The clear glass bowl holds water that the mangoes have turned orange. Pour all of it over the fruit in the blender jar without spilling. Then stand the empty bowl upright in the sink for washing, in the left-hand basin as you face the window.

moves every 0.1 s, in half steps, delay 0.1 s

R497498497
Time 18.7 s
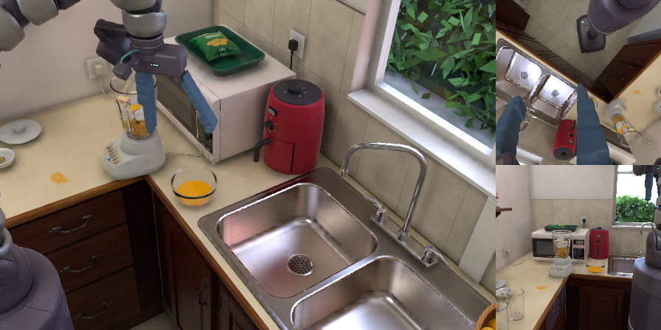C540 R458669481501600500402500519116e412587446

R496502502500498500500
R497510506500496500495
R498522517501490499500
R499536527501484499489
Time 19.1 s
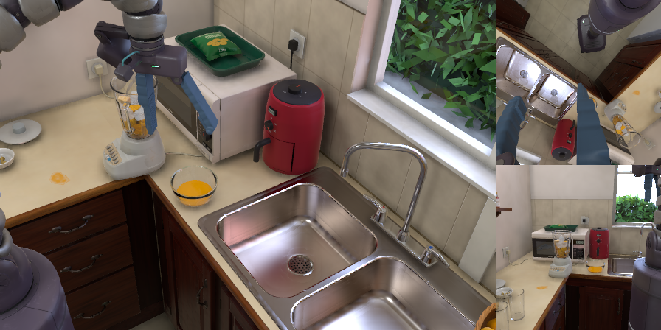C540 R458671482500600500401500517113e412588446

R500550538503478497500
R500564550504474496494
R499574557504470496500
R497580561504468496493
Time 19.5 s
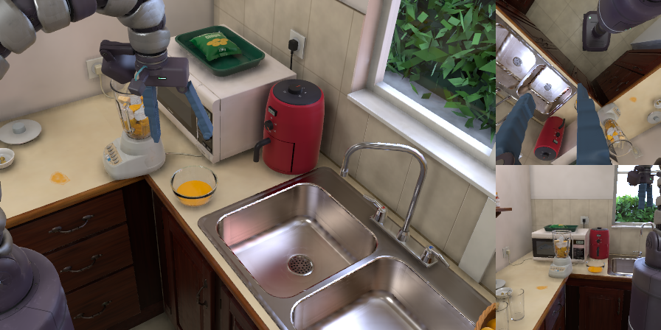C540 R459684492501600501400501499099e415592451

R500580564506466494500
R500580561506466494494
R499580559506466494500e512536545
R499580562507466493493
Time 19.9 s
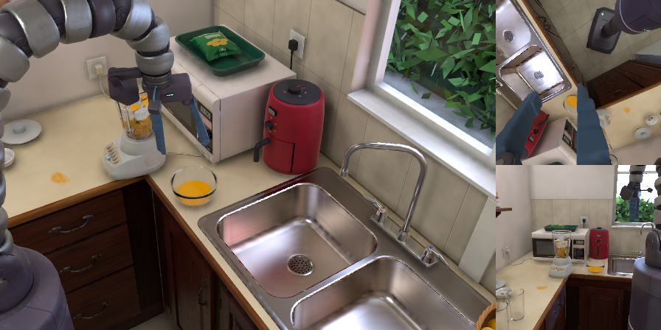C540 R459703505503600503404504474086e420600461

R500580564507466493500
R500580561506466494494
R500582561506466494500
R500580564507466496493
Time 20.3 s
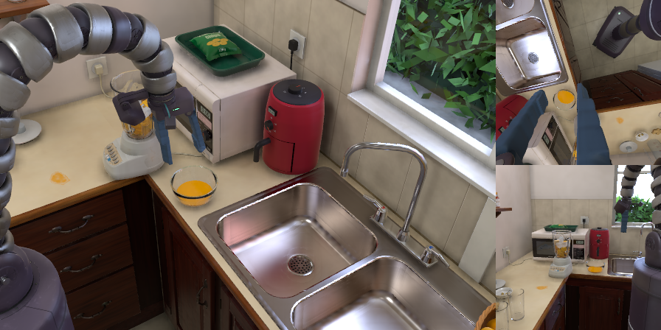C540 R460722519505600505414507450072e425610474

R499582562507466496500
R502580562507466493494
R500580564507466493500
R500582564507466496493
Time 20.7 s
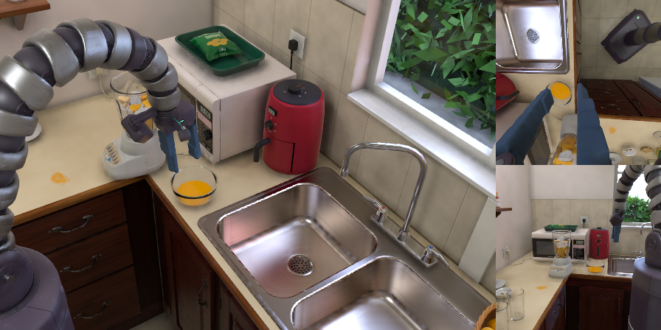C540 R460741533506599509430510429059e431622486

R500582564507466496500
R500582564506466494495
R500578561506468494500
R501574559507468493496
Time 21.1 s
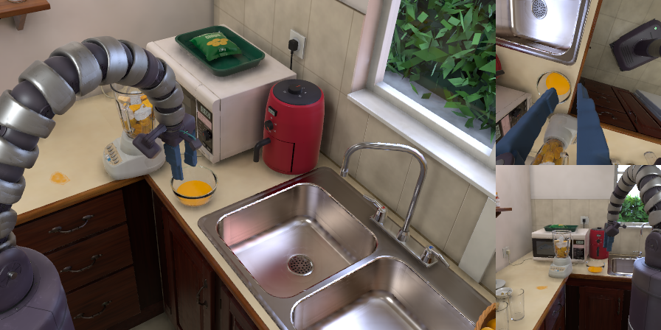C540 R460760547505599512450512414047e436638499

R501566551507472496500
R501552542507478496500
R501536531506484494500
R498520520504488496500
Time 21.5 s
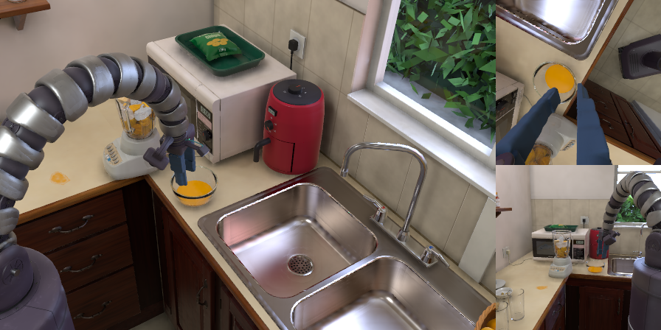C540 R461775559504599515469516406043e438654509

R497508509
hold
hold
hold
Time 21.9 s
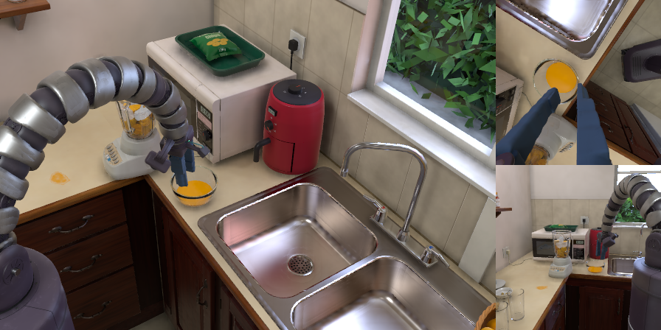C540 R460777560505599516472517406043e438656510

hold
hold
R497494497
hold
hold
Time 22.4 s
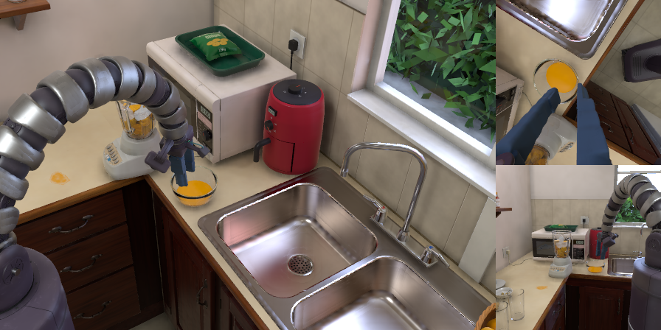C540 R460776560505598517472517406043e438655510

hold
R497506500
R499520499500500500494
R500540500
R500554500
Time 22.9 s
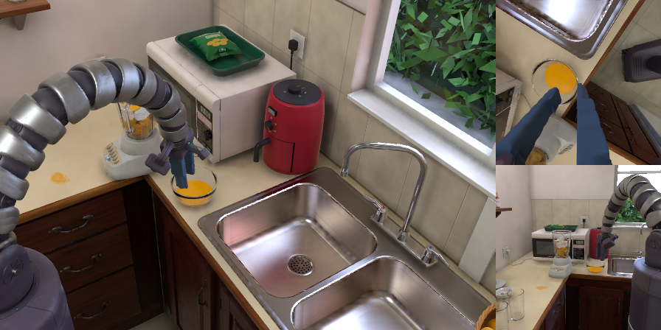C540 R461780560505599516472517406037e438657510

R500560503
R502556504501500499493
R502552504
R503544508
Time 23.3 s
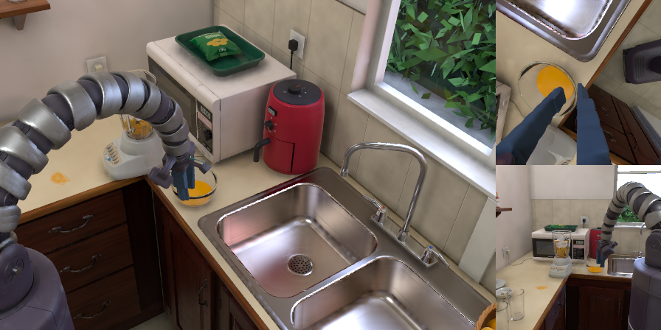C540 R461794561504599516472516405030e439668514

R502528510
R499518507501500499470
R499508504
hold
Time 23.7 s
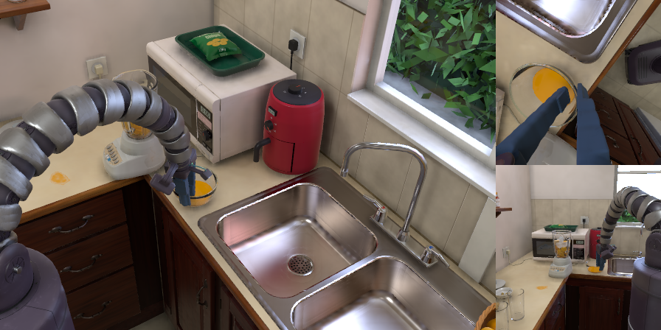C540 R462800563505599516472517406011e439676517

hold
hold
R500496500
hold
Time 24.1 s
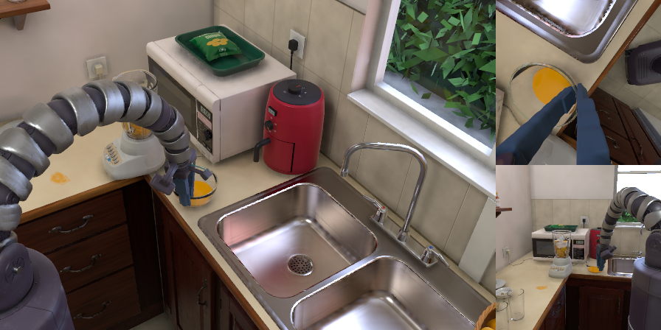C540 R462801563505599516472517405006e439676518

hold
hold
R499492499
R499486499
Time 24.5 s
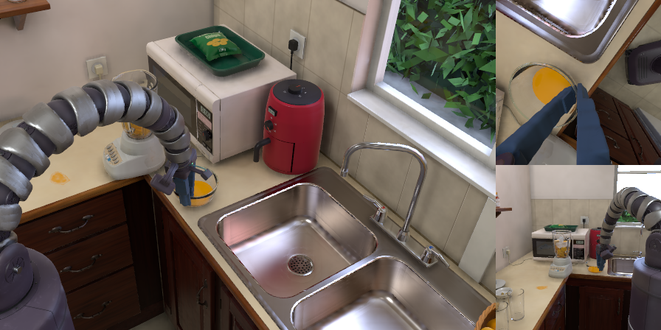C540 R462800563505599516472517405006e439676518

R499474501
R499462501
R497446503503498500500
R497434503
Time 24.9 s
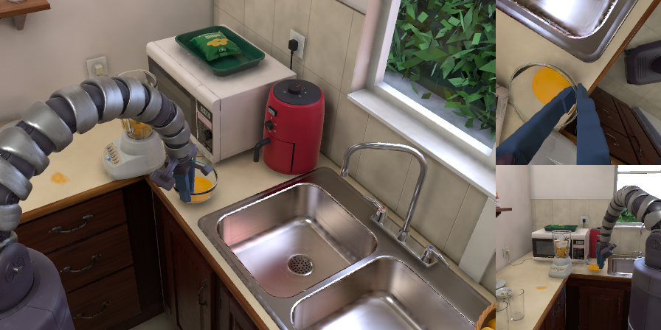C540 R462795564505599516472516405006e439673517

R497420506503498500500
R496408510503496500500
R496398510501494499500
R496396510501494499500
